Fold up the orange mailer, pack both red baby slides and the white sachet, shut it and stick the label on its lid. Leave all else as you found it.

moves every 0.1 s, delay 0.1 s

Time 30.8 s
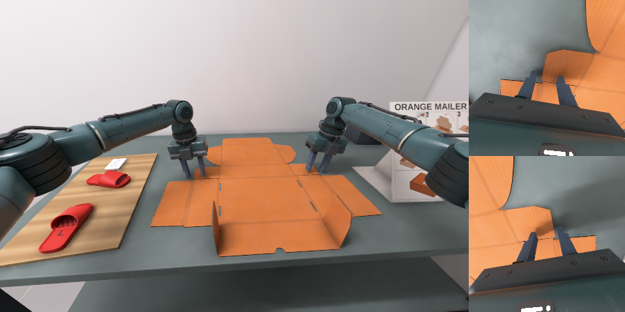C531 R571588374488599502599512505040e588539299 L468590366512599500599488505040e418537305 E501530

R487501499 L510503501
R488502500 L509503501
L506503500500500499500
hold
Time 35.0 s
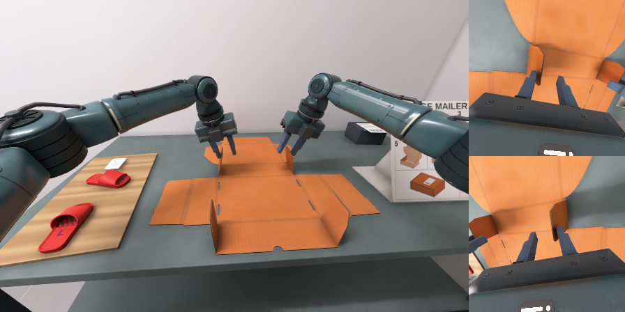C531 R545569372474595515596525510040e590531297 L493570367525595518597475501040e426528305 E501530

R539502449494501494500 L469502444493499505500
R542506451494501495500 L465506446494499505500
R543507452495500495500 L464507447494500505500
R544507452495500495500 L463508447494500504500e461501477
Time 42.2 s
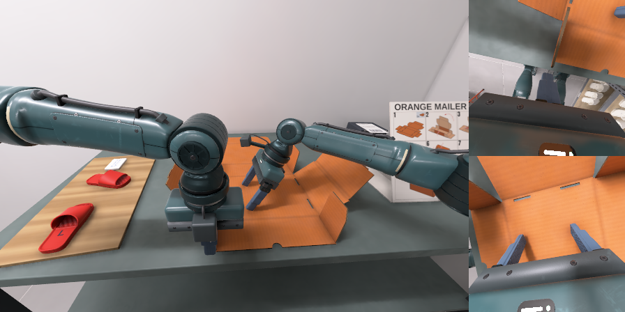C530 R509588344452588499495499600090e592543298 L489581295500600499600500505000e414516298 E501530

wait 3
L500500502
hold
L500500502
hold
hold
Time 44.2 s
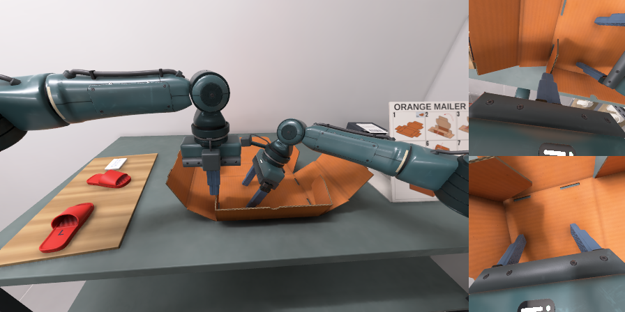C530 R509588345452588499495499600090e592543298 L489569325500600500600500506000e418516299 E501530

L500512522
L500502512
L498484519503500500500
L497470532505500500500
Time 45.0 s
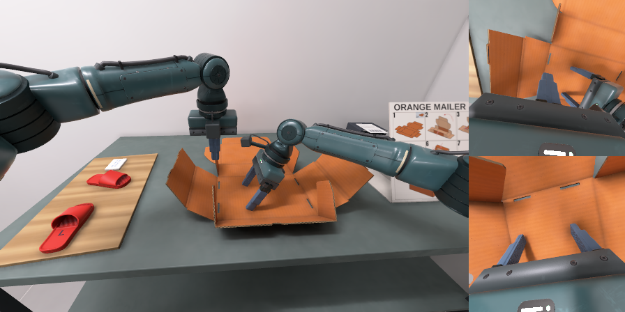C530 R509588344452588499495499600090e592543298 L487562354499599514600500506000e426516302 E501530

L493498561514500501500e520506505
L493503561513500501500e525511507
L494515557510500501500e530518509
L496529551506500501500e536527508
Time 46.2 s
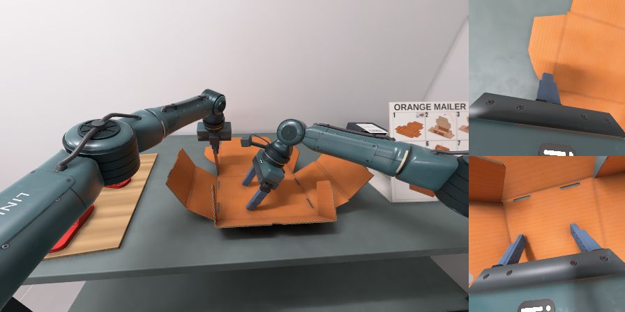C530 R509588344452588499495499600090e592543298 L483581394497593536600500506000e449533308 E501530

L503500484
L502492480499501500500
L502484478497500499500
L503481475495500499500
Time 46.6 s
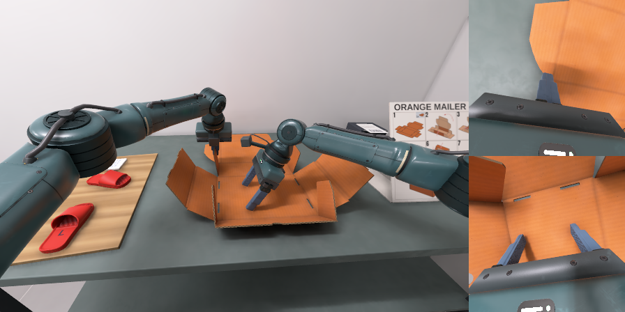C530 R509588344452588499495499600090e593543298 L484578386498593536600500505000e440529307 E501530

L503481474493500500500e492483495
L503484470491500500500
L505491467490500499500
R501513499 L506497466490501499500
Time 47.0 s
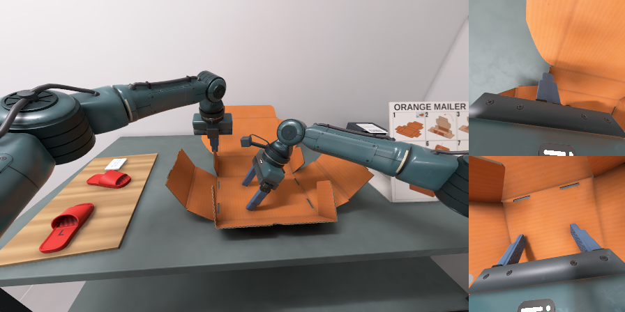C530 R509588344452588499495499600090e592543298 L485569375499596528600500506000e435522305 E501530

L507504466491501500500
L507510467493500500500
L507514469e488497497
L505516477497500500500
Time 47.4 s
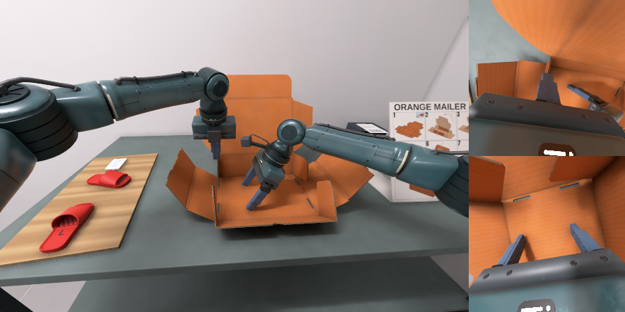C530 R509588344452588499495499600090e593543298 L487569361499598519600500505000e430520304 E501530

L503515487
L501512495
R502510499498500498509 L500511499
R511493497498500497500
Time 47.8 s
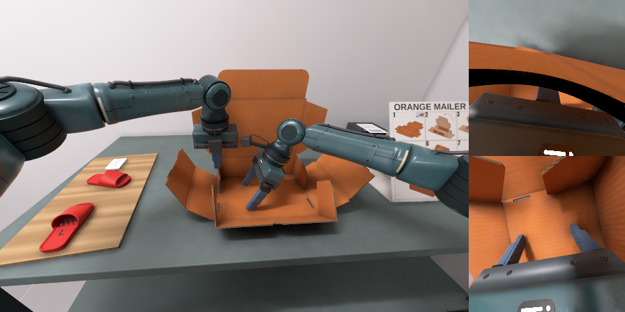C530 R509588344452588499495499600090e593543298 L488572355500598518600499505000e426520303 E501530

R522475494499500495500e512481492
R532465490500500490500
R540470485501500483500
R544478482501501479500
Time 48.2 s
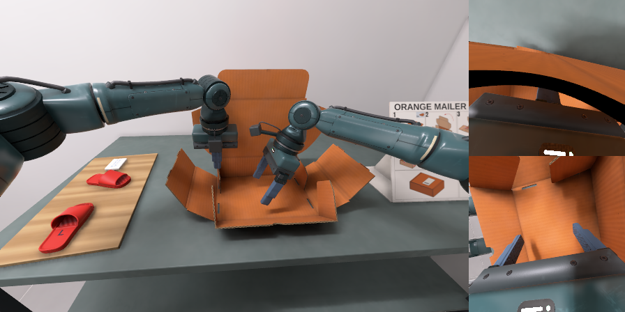C530 R519577340462593498494500600099e596537295 L488572355500598518600499505000e426520303 E501530

R547481481501501478500
R549484482501500478500e512477485
R551488485501500481500e514483484
R552494492500500488500e521493480
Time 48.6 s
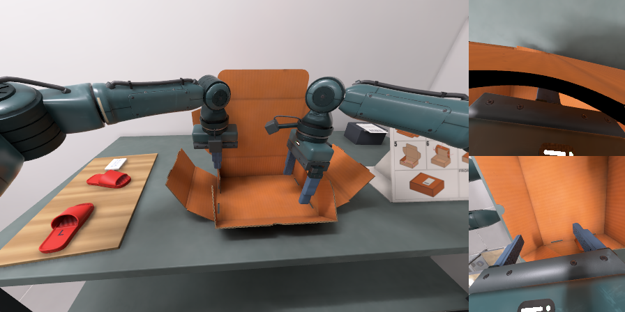C530 R539569332492600500495499600099e602527289 L488572355500598518600499505000e426520303 E501530

R550501498499500494500
R532503501
hold
R500500501
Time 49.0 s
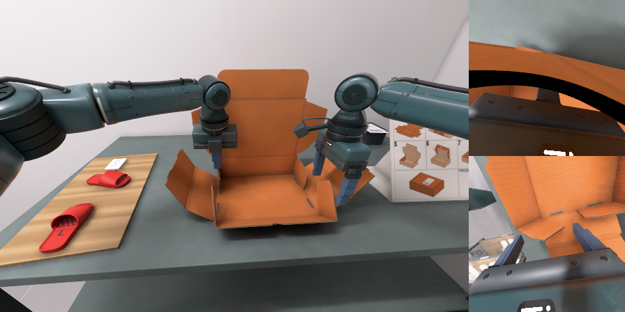C530 R556569330500600500495500600099e610526281 L488572355500598518600499505000e426520303 E501530

hold
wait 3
R499501501
hold
hold
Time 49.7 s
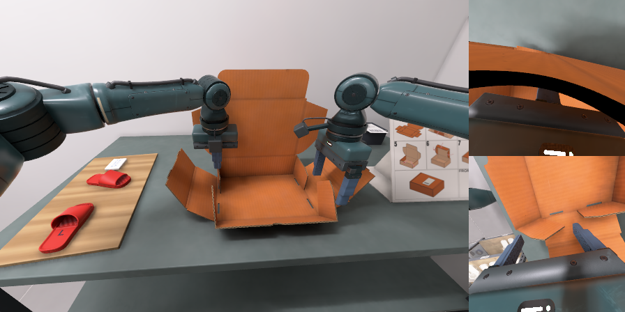C530 R556569330501600500495500600099e610526281 L488572355500598518600499505000e426520303 E501530

R500501501
hold
R500500505
R499499512
R497499518500499501494
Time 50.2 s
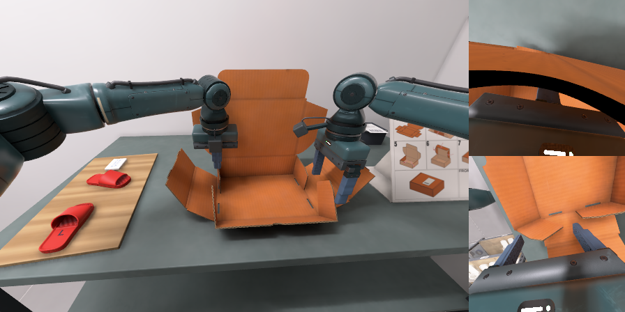C530 R556569332501600500495500600099e610526282 L488572355500598518600499505000e426520303 E501530

R495498522
R494501524500500500485
R494504524
R494507523501500500486
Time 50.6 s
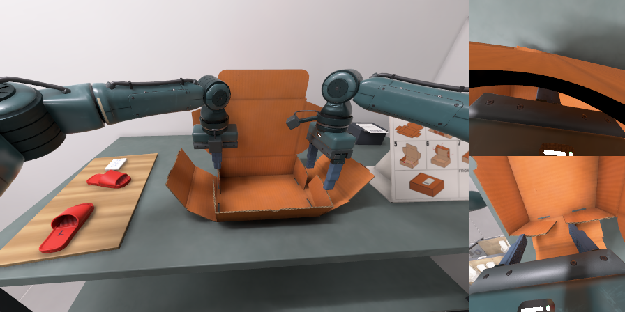C530 R554568341500600499494501600082e604526287 L488572355500598518600499505000e426520303 E501530

R495510520
R498512516e492501506
R503512512
R505511508 L498497499499500501510
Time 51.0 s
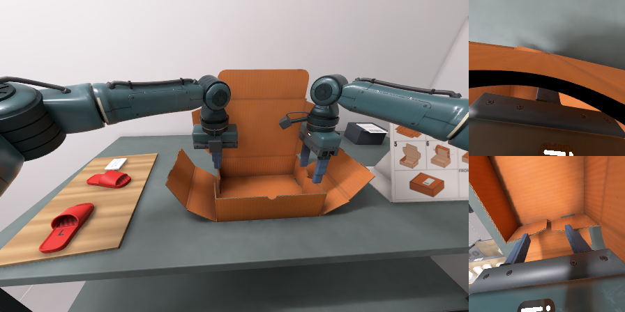C530 R552571348500600499494501600070e599527291 L488572355500598518600499505000e426520303 E501530

L496475498500500500500
L489457497504500497500
L477455492509499495500
L465464489512498493500e450485474
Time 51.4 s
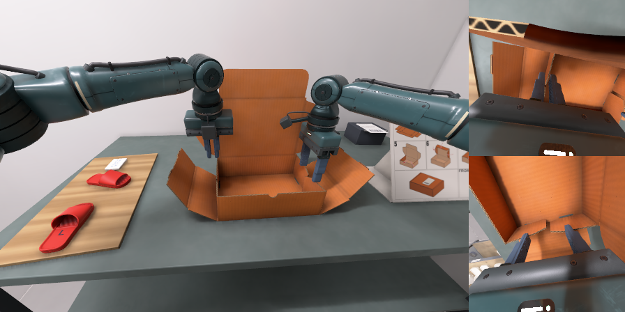C530 R553571350499600501493499600069e599527291 L484560353502597522600497505010e423516301 E501530

L459473487514498491500e441494468
L455485486514498491500e438506464
L452497486513498490500e439517460
L457512488511498491500
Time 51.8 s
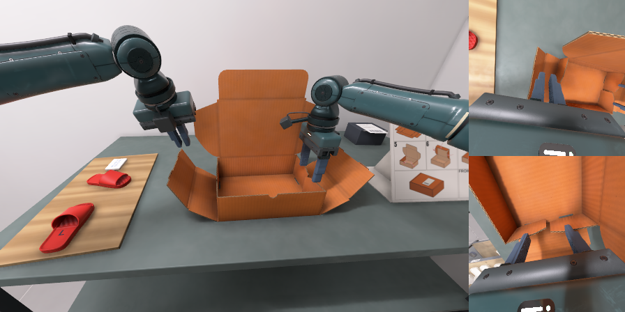C530 R553572350499600501493499600069e599527291 L466550347513589543598482506010e399514287 E501530

L468528491508498492500
L484542496505499494500
L498551499502500496500
L505543501500500498500
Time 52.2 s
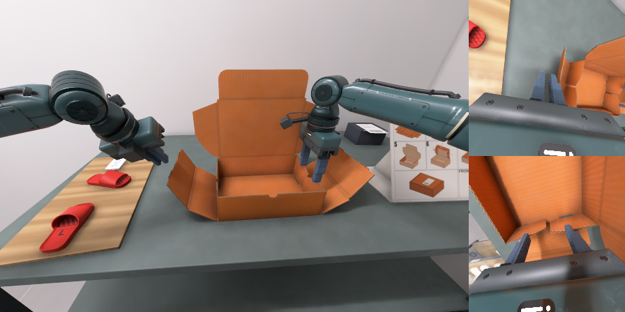C530 R553571350499600501493499600070e599527291 L454563343522582553595470506010e380526274 E501530

L504521501
hold
L501501501
hold
L509506503500500498504
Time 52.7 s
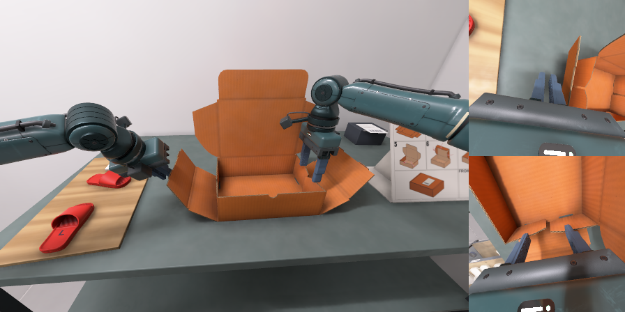C530 R553572350499600501493499600070e599527291 L456571343524581553595469506010e379530274 E501530

L525516505500499495500e509499513
L531516505501499492512
L526506503501500491500
L521497502501501490519
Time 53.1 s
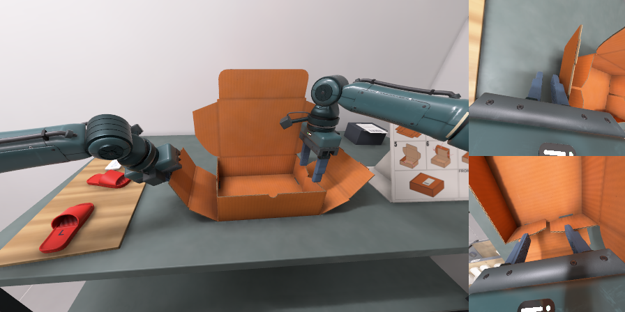C530 R553571350499600501493499600069e599527291 L464575344529579554592462507021e382530278 E501530

L525495502501501489500
L529497503501501491520
L534503504501501495500
L536506504501501502507
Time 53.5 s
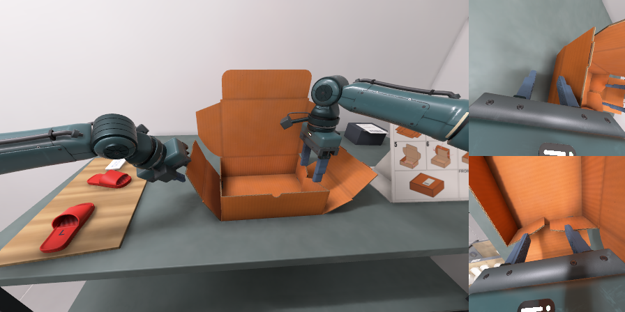C530 R554572350500600501494499600070e599527291 L473571345541574554585448507047e384531281 E501530

L533502504501500510500e534484528
L530502503500500516500e541477528
L528502503500500521500
L522505503500500523500
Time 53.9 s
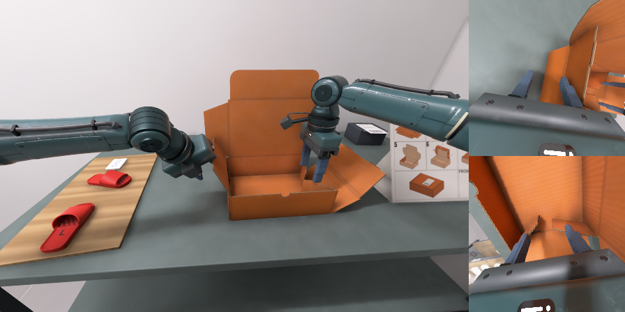C530 R554572350500600501494499600071e599527291 L486570346535578553589455507052e396526291 E501530

L520510502500501524503
L516517502500501524510
L512525502499502522500
L507534502499503521507e537498511
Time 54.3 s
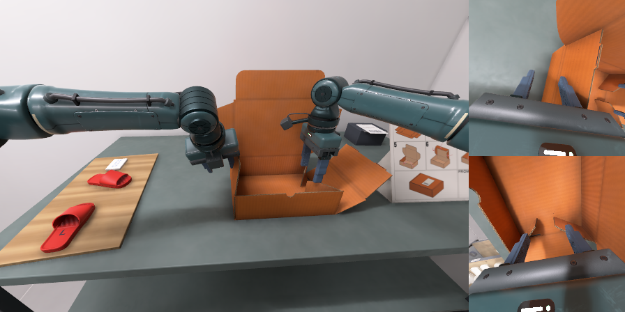C530 R554572350501600501494499600071e599527292 L492567347509585552598484509051e415517299 E501530

L498533501499502518500e528500508
L495543501496501517495
L490551501494500517500
R501504505499500500500 L500504504499500499500
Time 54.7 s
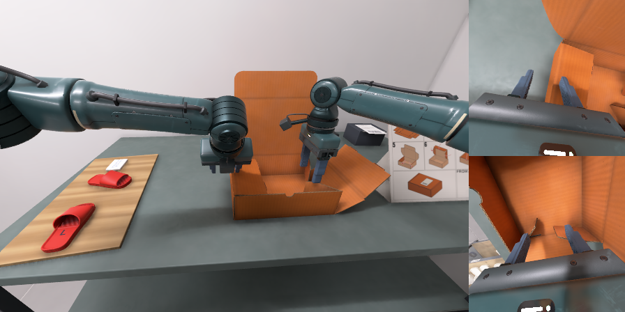C530 R553572350500600501494499600070e599527293 L495569347494583556600503507052e425514301 E501530

hold
hold
hold
R500503500 L499506500
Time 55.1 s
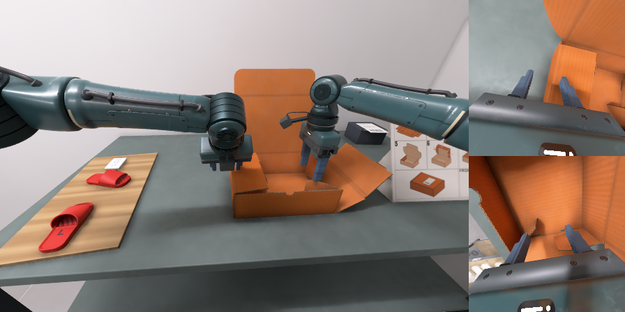C530 R554572350501600500494500600070e598527292 L495568347497582557600499507053e424513300 E501530

hold
L499507500
L499509500
R501500500 L499510500
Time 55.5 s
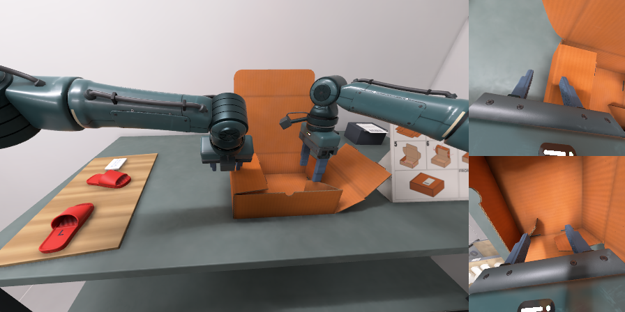C530 R553572350501600500494500600070e598527292 L495568347496582557600500507053e424513300 E501530

R502490500
R499490501501500500480
R488514502
R481540502
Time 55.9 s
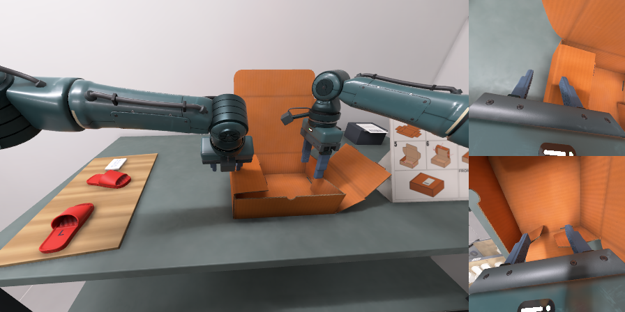C530 R553569350500600501494499600067e598526291 L495568347496582557600500507053e424514300 E501530

R486547502e496516507
R494540501
R498530501
R500521501
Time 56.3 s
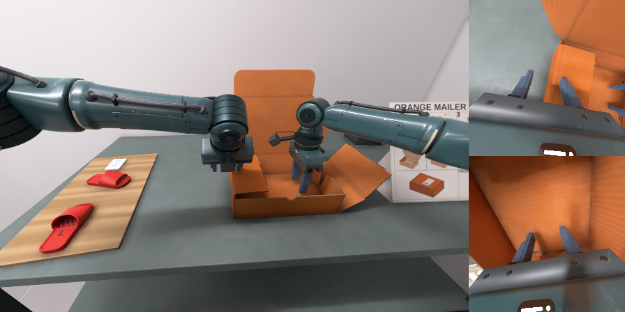C530 R548586351501600501494499600050e596532294 L495569347496582557600500507053e424514300 E501530

R500510500
hold
R500510500499500500500
hold
hold
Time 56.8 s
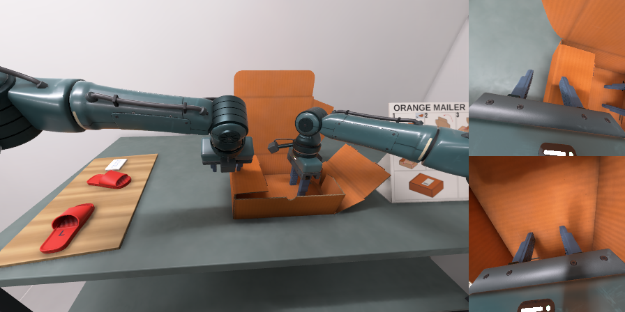C530 R548589351500600501494499600050e597534295 L495569347496582557600500507053e424514300 E501530

R500513500
R500515500 L499509500496500502500
L504508499493501500500
L509507499491502499500
L516507499494502498500
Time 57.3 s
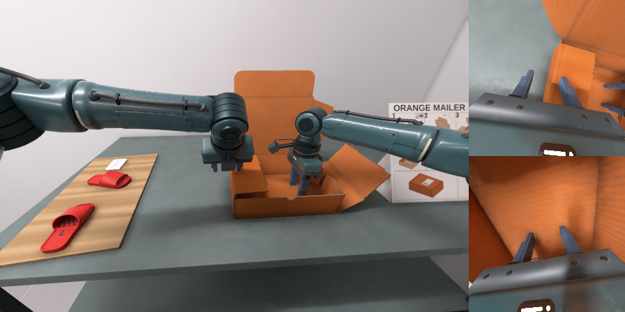C530 R548589351500600502494499600050e597534295 L496569348497584553600499507051e425514301 E501530

L519509500497502497500e512503504
L518513501498501497500e511503504
R500515500 L514516501498501499510
L510520501498501505500
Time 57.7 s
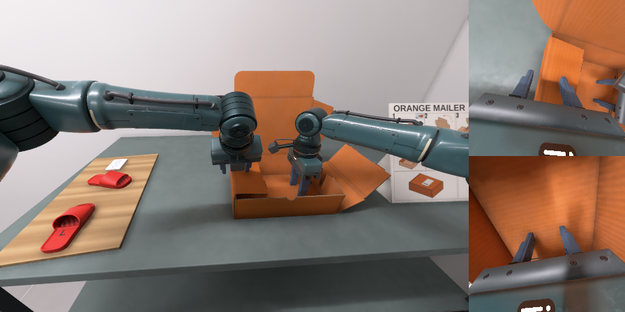C530 R548590351500600502494498600050e597535295 L502571347502586551600494506052e428515302 E501530

L505523501498501510505
L500525501498500512500
L494525501498500513494
L491525501498500514500
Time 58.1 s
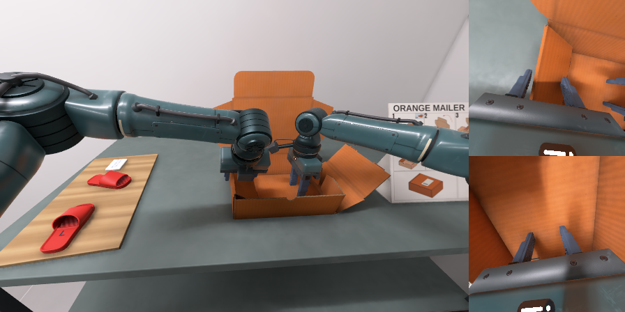C530 R548590351500600502494498600050e597535295 L504577347492586551600506506055e435517304 E501530

L487529500496500514488
L486531500495500512500
L484532500495499510479
L483532500
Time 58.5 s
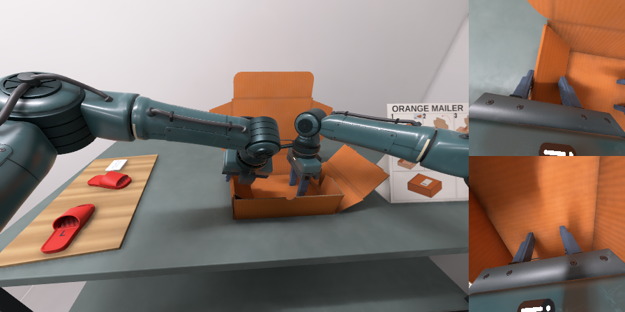C530 R547590352500600502494498600050e596535295 L503579348483583553599516505050e440517305 E501530

L482531500494499508490
L481529500493499508490
L481528500493498508490
L481527500
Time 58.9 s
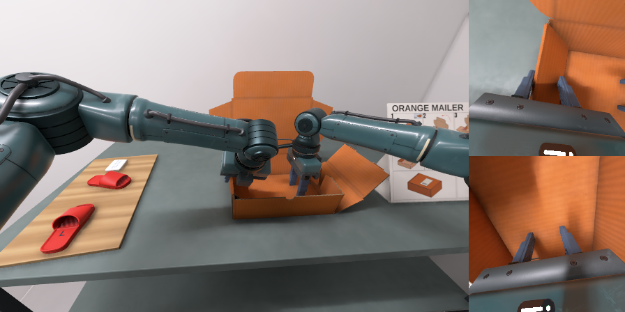C530 R547590352499600502494498600050e596535295 L502579347484583554599516505046e438517304 E501530

hold
L482525500494498509490
hold
hold
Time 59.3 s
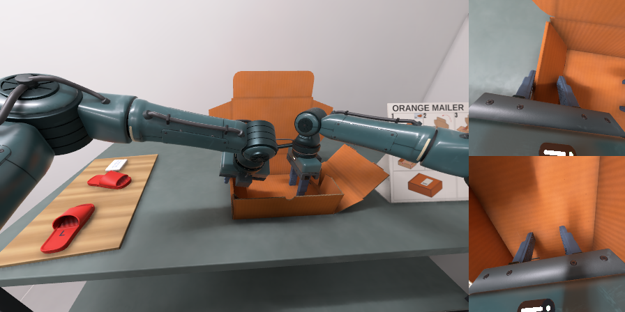C530 R547590352499600501494499600050e596535295 L501580347483583553598517505043e438518305 E501530

hold
L485522500495498507490
hold
hold
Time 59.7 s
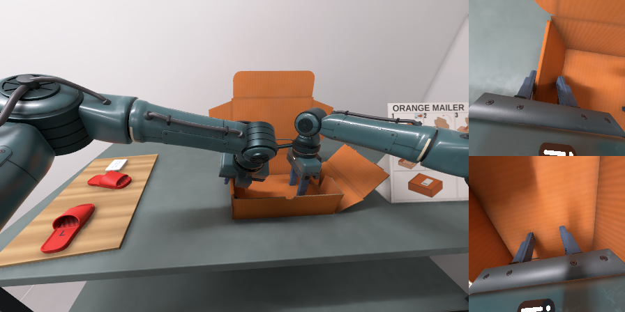C530 R547590351500600502494498600050e596535295 L501581347483583553598518505041e438518305 E501530

L486520501495499507490
hold
hold
L488518501496498506490
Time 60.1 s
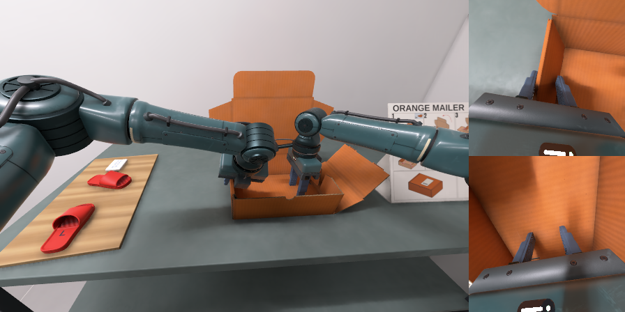C530 R547590351500600502494498600050e596535295 L500581347482583552598518504037e438518305 E501530

hold
L489517501496499506490
L490516501496499505490
L491515501497499505490
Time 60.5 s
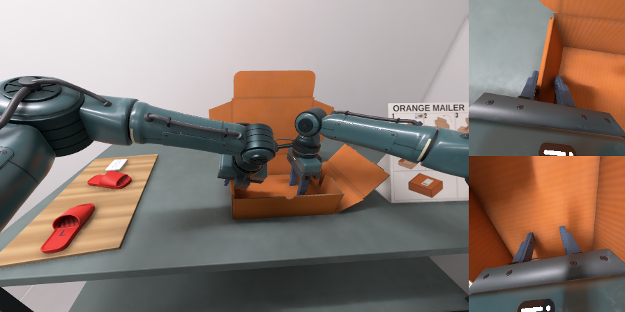C530 R547590351500600502494498600050e597535295 L500582347481584551598519504033e438518305 E501530

L491515501497499505490e505501500
L492514501497499505490e505501500
L493513501497499505490
L494513501497499505490
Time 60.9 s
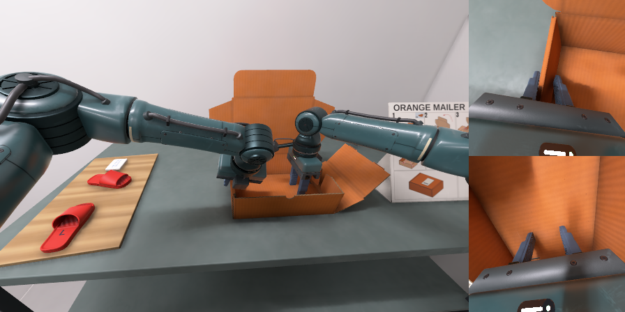C530 R547589351500600502494498600050e597534295 L499582347481584551598520504028e438517304 E501530

L494512501497499504490
L495512501498499504490
R501515501 L498510501498499503490
R501509501499500500520 L498510501498499503490
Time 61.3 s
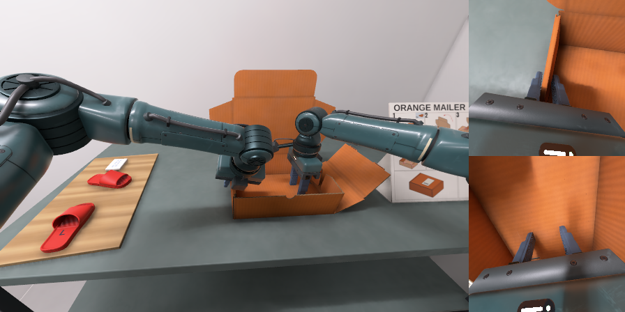C530 R548589351500600502494498600050e597534295 L498583347479584550598521505020e438518304 E501530

R501487501 L498510501498500503490
R502461501e498480497
R502441500e496471496
R503444498e497475495 L496509500
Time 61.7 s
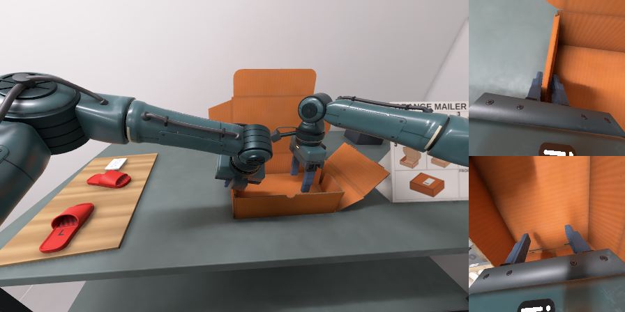C530 R548578351500600501494499600070e597531294 L498583346481584550598520505019e438517304 E501530

R504469497500501500500e500486496 L488509497
R505492497 L480508494
R505501496 L475507492
R505502496 L474507491
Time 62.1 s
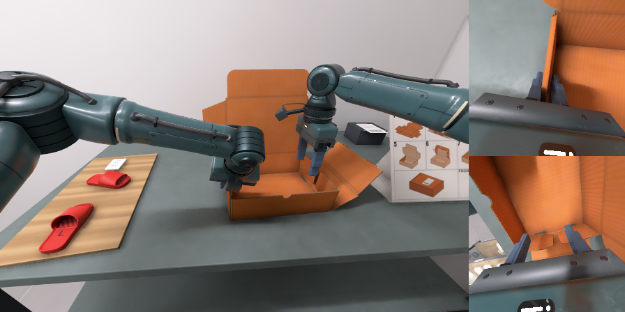C530 R550566349500600501495499600070e596524292 L494583345481584551598519505018e434517303 E501530

R505502496 L474506491
R504503497 L477506491
R502508499 L485505494
R501512500 L492505497
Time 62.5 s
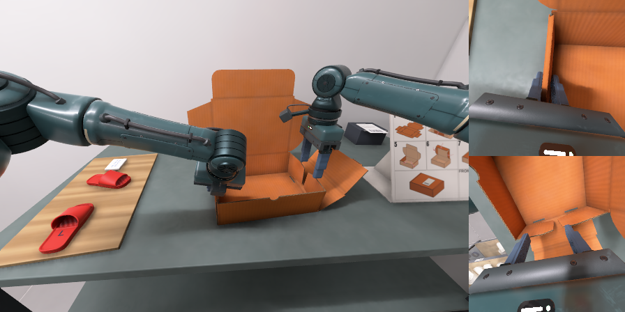C530 R552567347500600501495499600070e599524290 L486583341481584551598520505018e426516301 E501530

R501514500
R500514500
R500515501
R500519501
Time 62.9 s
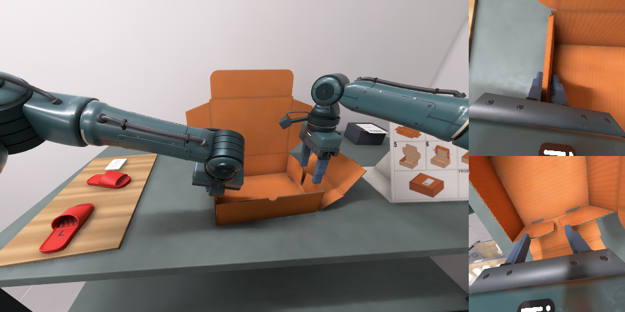C530 R552571347500600501495499600070e600526290 L486583341481584551598519505018e425516301 E501530

R500519501
R500519501
R500519501
hold
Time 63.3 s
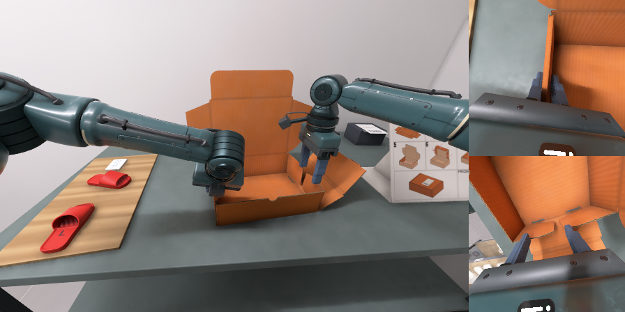C530 R552571347500600500494500600069e599527291 L486583342481584551598519505018e425516302 E501530

L495507500497498505509
L494513500497493505500
L494519500497489504509
L494525500497492503509
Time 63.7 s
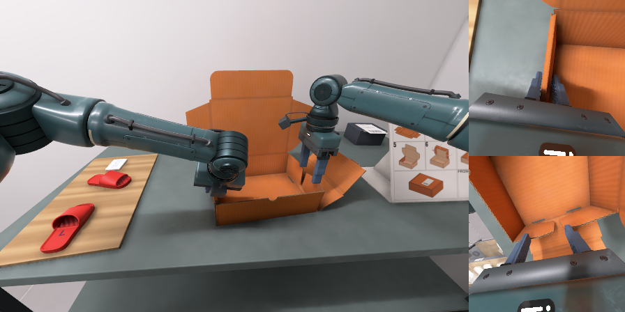C530 R552571347500600500494500600069e599527292 L485584342476584549597521511021e427517302 E501530

L495526501498497503509e507508504
L495524501498499503509
L495523502
L496522503501500503509
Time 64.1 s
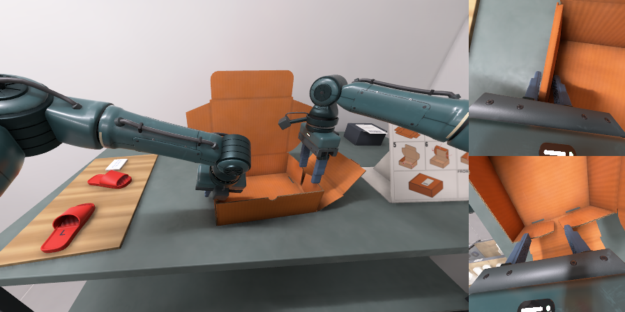C530 R552571348500600500494500600068e599527292 L485587341474585545596522515025e429518303 E501530

hold
hold
hold
hold
